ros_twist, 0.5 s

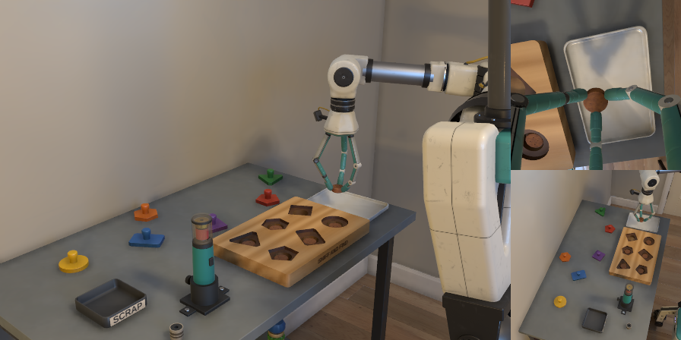R 491 -383 845, 1 0 -100, -68 -73 -1, 24, tips 0 -19 199, 16 10 199, -16 9 199. Base. Camera -184 850 1425, 57 -74 -36, -80 -61 0

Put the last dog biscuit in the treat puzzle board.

twist: {linear: {x: 0.050, y: 0.182, z: -0.006}, angular: {x: 0.00, y: 0.01, z: -0.06}}
gripper: {position: 0.010}
thumb: {thumb_x: 0.000, thumb_y: 0.000, thumb_z: 0.000}
index: {index_x: 0.000, index_y: 0.000, index_z: 0.000}
middle: {middle_x: 0.000, middle_y: 0.000, middle_z: 0.000}
cmd_vel: {linear: {x: 0.000, y: 0.000}, angular: {z: 0.000}}
